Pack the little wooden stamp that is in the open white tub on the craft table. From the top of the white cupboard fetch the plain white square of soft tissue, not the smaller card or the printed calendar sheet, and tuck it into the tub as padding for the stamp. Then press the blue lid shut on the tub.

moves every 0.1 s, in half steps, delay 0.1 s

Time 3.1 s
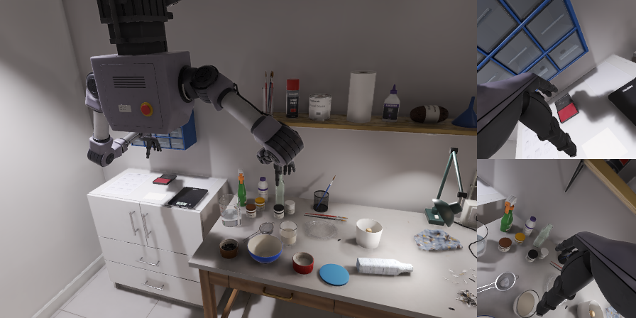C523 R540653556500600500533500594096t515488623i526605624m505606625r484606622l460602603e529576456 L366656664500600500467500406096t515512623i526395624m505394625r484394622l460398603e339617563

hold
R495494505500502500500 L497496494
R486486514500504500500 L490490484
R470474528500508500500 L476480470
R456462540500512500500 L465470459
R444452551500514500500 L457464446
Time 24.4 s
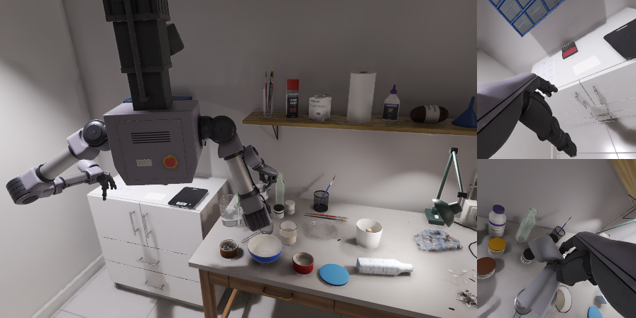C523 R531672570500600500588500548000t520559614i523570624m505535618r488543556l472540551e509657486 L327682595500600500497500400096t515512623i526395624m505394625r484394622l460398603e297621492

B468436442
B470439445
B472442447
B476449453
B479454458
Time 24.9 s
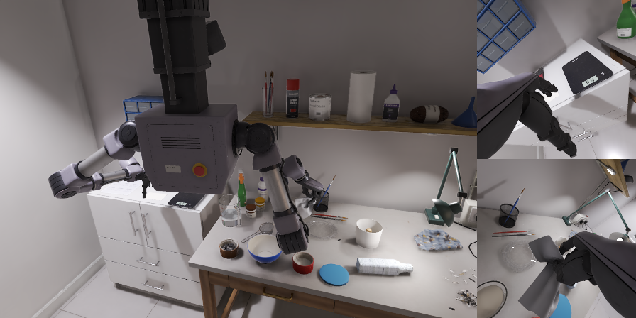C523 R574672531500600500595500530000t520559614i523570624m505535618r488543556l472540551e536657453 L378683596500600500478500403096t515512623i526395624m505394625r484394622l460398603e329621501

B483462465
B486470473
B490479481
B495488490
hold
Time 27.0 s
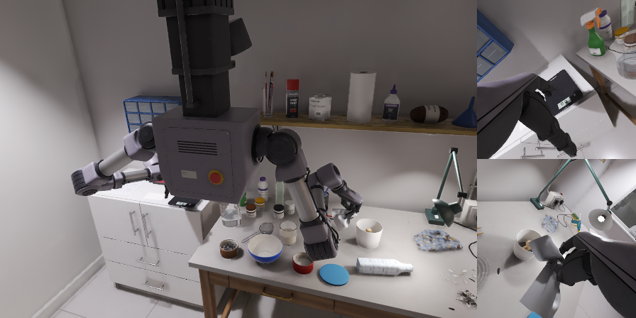C523 R610680519499600500600501496000t520559614i523570624m505535618r488543556l472540551e559658447 L405682592500600500468500405096t515512623i526395624m505394625r484394622l460398603e349621503

R587538557500536498500
R587538557500534498500
R579536553500532498500
R572534550500530498500
R557526540500524498500
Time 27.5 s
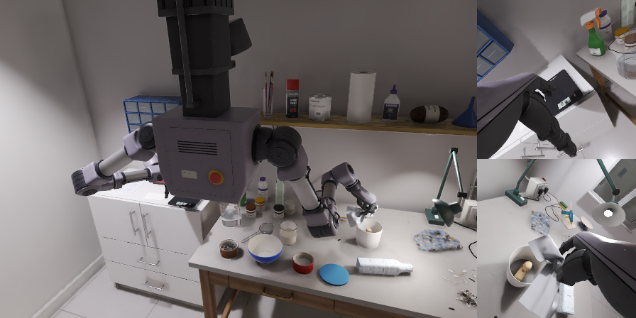C523 R632689533500600500594500465000t520559614i523570624m505534618r488543556l472540551e566655472 L405682592500600500468500405096t515512623i526395624m505394625r484394622l460398603e349621503

R539516528500516498500
R520510513
hold
hold
hold
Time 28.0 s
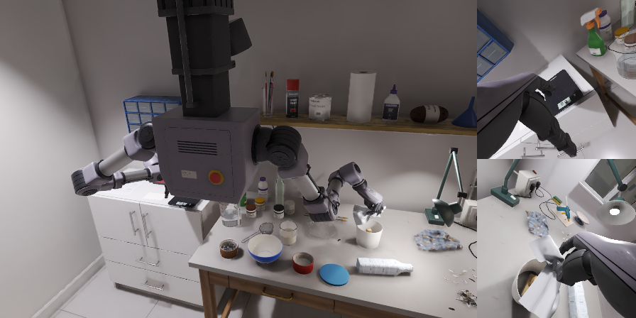C523 R641694539500600500589500454000t520559614i523570624m505534618r488543556l472540551e569651485 L405682592500600500468500405096t515512623i526395624m505394625r484394622l460398603e349621503

hold
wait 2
R498514498
R499532494
R497550492
R497556492
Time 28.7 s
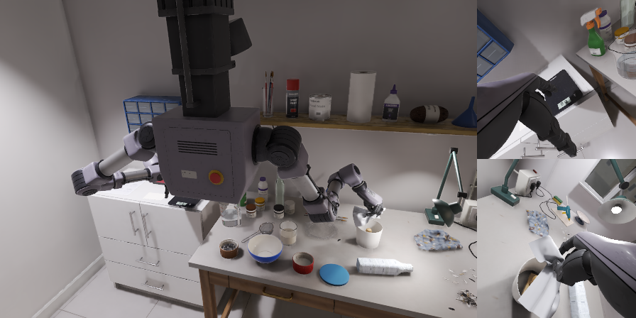C523 R641696538500600500589500454000t520559614i523570624m505534618r488543556l472540551e569651484 L405682592500600500468500405096t515512623i526395624m505394625r484394622l460398603e349621503

R497554492
R499546492
R499538494
R501530496
R501518496
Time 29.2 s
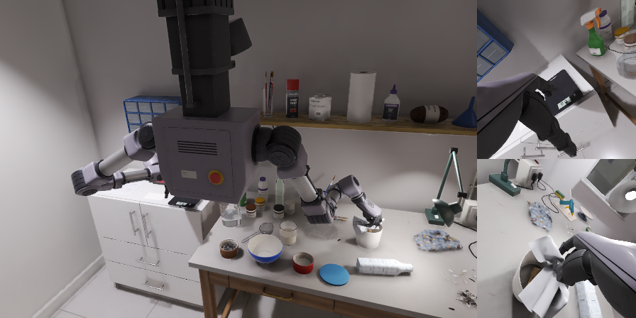C523 R641709536500600500589500454000t520559614i523570624m505534618r488543556l472540551e566653484 L405682592500600500468500405096t515512623i526395624m505394625r484394622l460398603e349621503

R500508498
R500500500500502500500
hold
hold
hold
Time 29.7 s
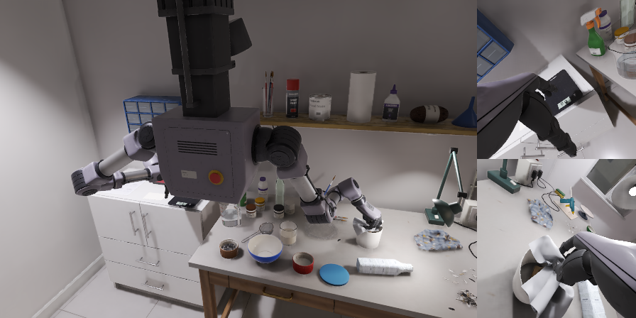C523 R641711536500600500588500453000t520559614i523570624m505534618r488543556l472540551e566653485 L405682592500600500468500405096t515512623i526395624m505394625r484394622l460398603e349621503

Rt498506497m500497498
Rt497496502i500498500m500507502r500499502l500499502
Rt495476509i500502501m500523506r500497506l501498505
Rt495461510i500505501m500535507r500498506l500499506
Rt494459509m500538506r500498507l500500506
Rt496470503m500526502r500499505l500499504
Rt499490500m500510500l500499503
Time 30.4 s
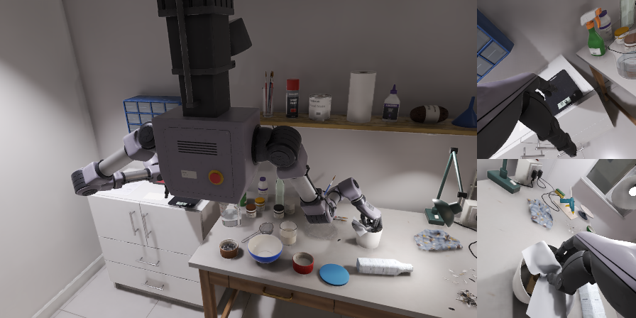C523 R641711536500600500588500453029t516527624i523574625m505567625r489540562l473539557e566653485 L405682592500600500468500405096t515512623i526395624m505394625r484394622l460398603e349621503

Rt500499500m500501500r500500502
Rt501503500
hold
hold
hold
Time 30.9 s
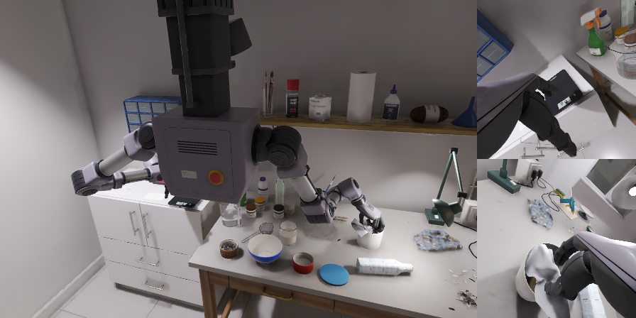C523 R641711536500600500588500453042t515518624i523575625m505576625r489540566l473538560e566653485 L405682592500600500468500405096t515512623i526395624m505394625r484394622l460398603e349621503

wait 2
R500492502500494500500
R499484504500488500500
R499474504500480500500
R499470506500472500500t500505500i500498500m500498500r500500499l500500499
R499472504500466500500t500508499i500496499m500497499r500500497l500500497
R500478502500464500500t500499500i500501500m500500501r500501500l500499500
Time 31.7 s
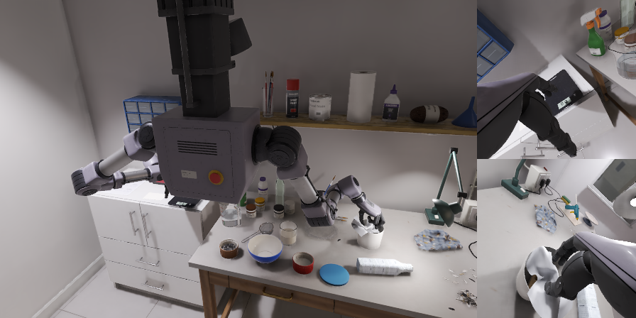C523 R640707537500600500594500465041t515519624i523575625m505575625r489540566l473538560e567654480 L405682592500600500468500405096t515512623i526395624m505394625r484394622l460398603e349621503

R498484500500464500500m500501501r500500501l500500501
R498486500500464500500t500495501
R498488500502466500500
R498490500502468500500
R498492500500474500500
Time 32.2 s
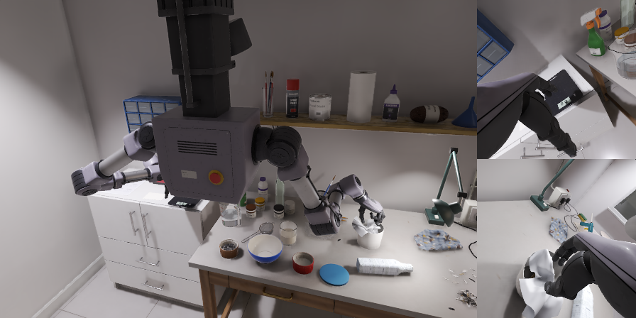C523 R640702537500600500600500496042t515518624i523575625m505575626r489540566l473538559e568655470 L405682592500600500468500405096t515512623i526395624m505394625r484394622l460398603e349621503

R498494500500484500500
R500496500500492502500
hold
hold
hold
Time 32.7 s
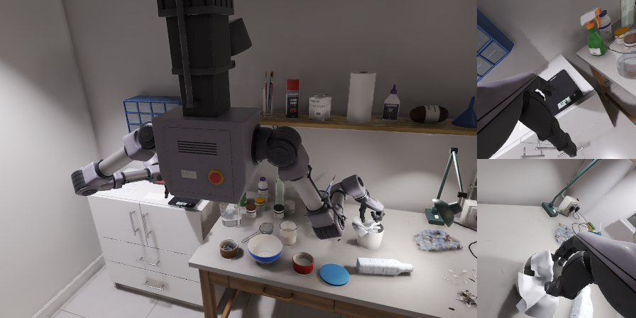C523 R640701537500600500600500510042t515518625i523575625m505575626r489540566l473538560e570655466 L405682592500600500468500405096t515512623i526395624m505394625r484394622l460398603e349621503

R500514500
R502528500
R502540500
R506544503
R508538501
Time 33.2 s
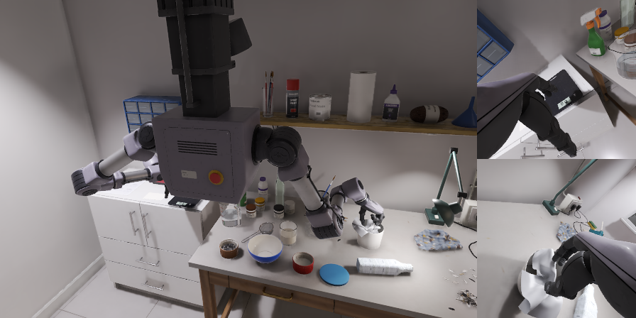C523 R640706537500600500600500510042t515518625i523575625m505575626r489540566l473538560e568655467 L405682592500600500468500405096t515512623i526395624m505394625r484394622l460398603e349621503

R508532501
R506530499
R504530501
R502526500
R500520500
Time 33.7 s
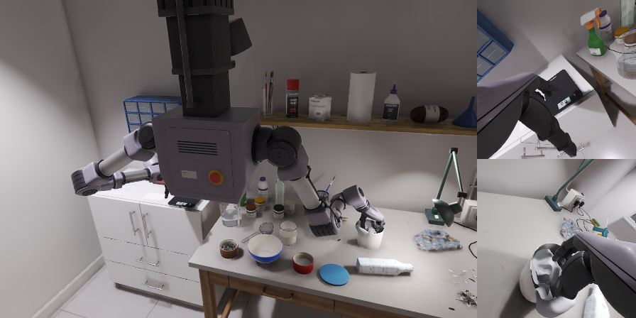C523 R642715537500600500600500510042t515518625i523575625m505575626r489540566l473538560e567655470 L405682592500600500468500405096t515512623i526395624m505394625r484394622l460398603e349621503

R500498500
R500472500
R500442498
R498426498
R494432499
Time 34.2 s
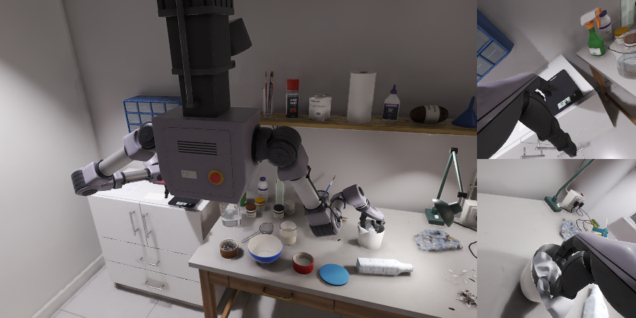C523 R642711537500600500600500510042t515519625i523576625m505575626r489540566l473538560e568655469 L405682592500600500468500405096t515512623i526395624m505394625r484394622l460398603e349621503

R492452501
R492476501500500500500
R496490499
hold
hold
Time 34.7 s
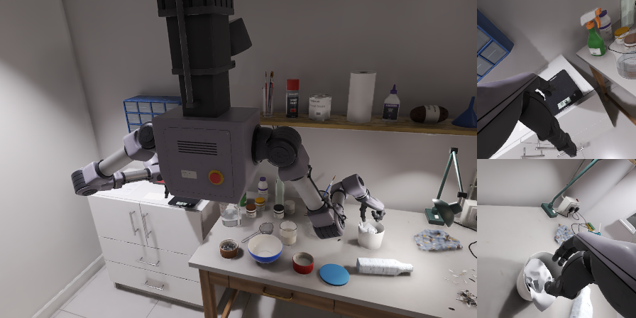C523 R640700537500600500600500509042t515518625i523576625m505575626r489540566l473538560e570654466 L405682592500600500468500405096t515512623i526395624m505394625r484394622l460398603e349621503

R500504500500490500500
R500510498500480500500
R501514494500470500500
R501518494500468500500
R501528496500472500500
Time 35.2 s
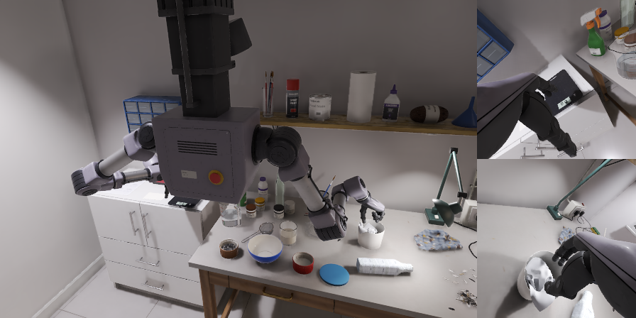C523 R640702537500600500598500521042t515518625i523576625m505575626r489540566l473538560e571654463 L405682592500600500468500405096t515512623i526395624m505394625r484394622l460398603e349621503

R502540498500484500500
R506542501500492500500
R508538503
R508534503
R506534503
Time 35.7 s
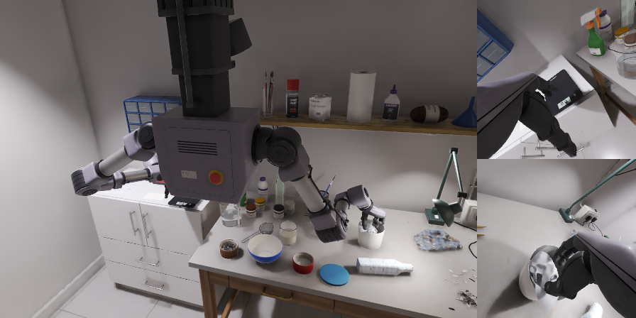C523 R641711536500600499594500535042t515518625i523576625m505575626r489540566l473538560e570654462 L405682592500600500468500405096t515512623i526395624m505394625r484394622l460398603e349621503

R504530503
R502522500
R500498500
R498472500
R500442500
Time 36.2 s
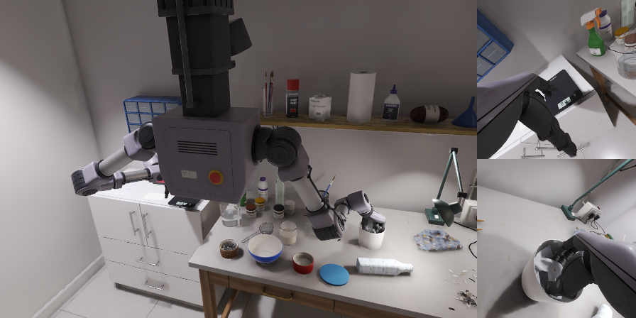C523 R642716537500600500594500535041t515519625i523576625m505575626r489540566l473538560e569655464 L405682592500600500468500405096t515512623i526395624m505394625r484394622l460398603e349621503

R500426500
R498430498
R494450497
R494476499
R498490500
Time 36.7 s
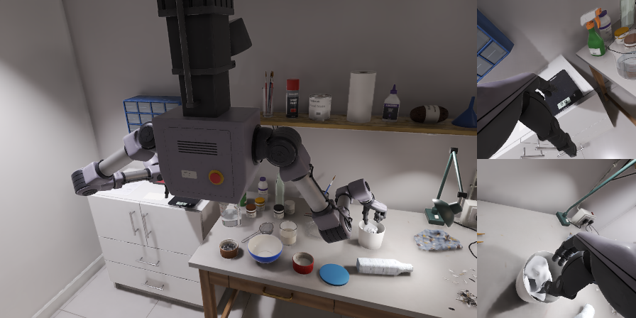C523 R642701536500600500594500535042t515518625i523576625m505575626r489540566l473538560e573653459 L405682592500600500468500405096t515512623i526395624m505394625r484394622l460398603e349621503

hold
R500500500
hold
hold
hold
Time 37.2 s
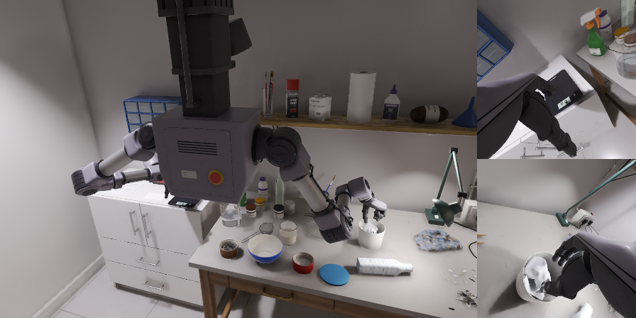C523 R641700537500600500594500535042t515518625i523576625m505575626r489540566l473538560e574653459 L405682592500600500468500405096t515512623i526395624m505394625r484394622l460398603e349621503

R500500502
hold
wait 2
Rt500498500i500503500m500501500
Rt499485501i502518498m500511499r500500506l500499501
Rt499466497i504537492m500529496r500509527l501499515
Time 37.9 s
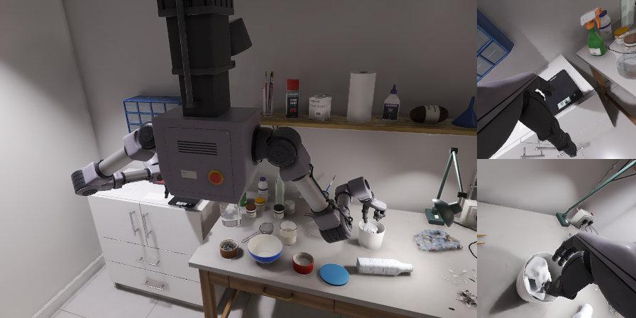C523 R641700537500600500594500535044t515517625i523577625m505576626r489540566l473538560e573653459 L405682592500600500468500405096t515512623i526395624m505394625r484394622l460398603e349621503

Rt500456489i505544485m500545488r497547546l496523541
Rt501460483i504536484m500541485r493585531l487566537
Rt501475485i502520488m500530484r493576510l482585505
Ri501510492l486564481
Rt499486490r498515493
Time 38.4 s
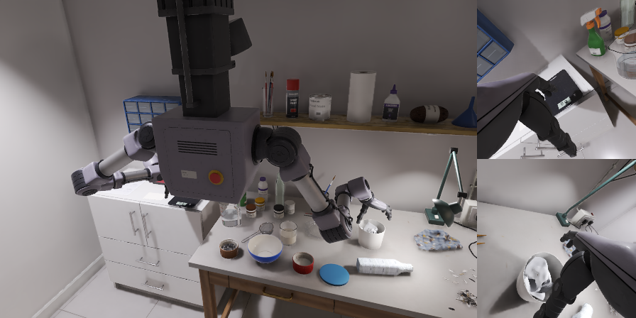C523 R641700537500600500594500535096t516477617i529629608m505629609r482621609l458610596e573653459 L405682592500600500468500405096t515512623i526395624m505394625r484394622l460398603e349621503

Rm500502498r499509494l498507492
hold
Rt500499498
Rl500501499
R497500495500496500500t500501500i500497503m500496503r500497503l500498503
R488502488500492500500t500505503i499493506m500493506r501494507l501495507
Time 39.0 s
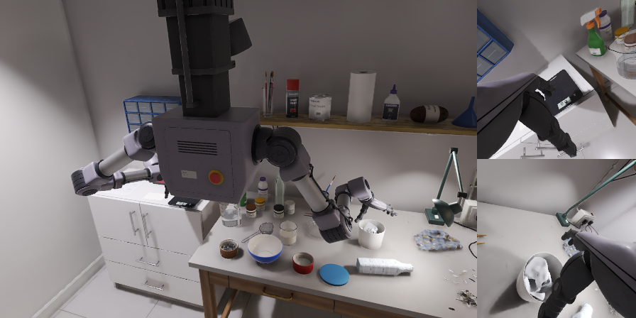C523 R641700537500600500594500535096t515463607i529632604m505633605r481632602l455625582e573653459 L405682592500600500468500405096t515512623i526395624m505394625r484394622l460398603e349621503

R475504476500484500500t500506504i499490509m500490509r501491509l502492510
R462506466500476500500t500505504i499491508m500493506r501495504l501495505
R451508457500470500500t500504506i500496504m500495504r501495504l501495505
R446508450500466500500t500504505i500497502m500497502r500496503
R443510448500464502500m500500501
